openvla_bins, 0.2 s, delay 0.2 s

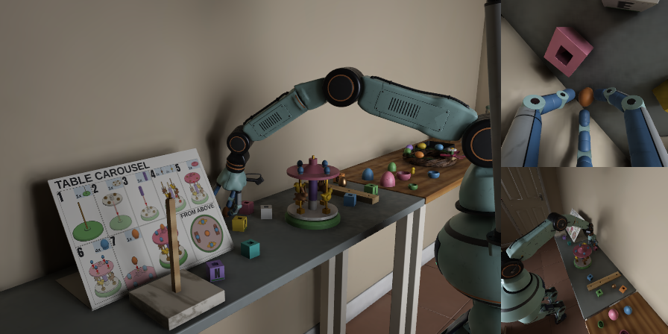R -80 133 1514, -21 86 47, -35 38 -85, 34, tips 0 -25 147, 21 12 146, -22 12 147. Base. Camera 1354, -2 -96 -26

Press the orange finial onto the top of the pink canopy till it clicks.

128 128 128 128 128 128 61 128 128 128 128 128 128 128 128 128 128 128 128
